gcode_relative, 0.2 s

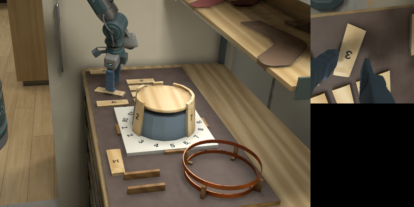R 572 129 63, 1 29 -96, 38 88 27, 46. Base. Camera 481 -1285 701, 16 87 -46, 99 -15 5

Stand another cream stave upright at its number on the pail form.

G91 G1 X0.9 Y-1.2 Z1.4 A0.9 B8.3 C0.9 S46.2
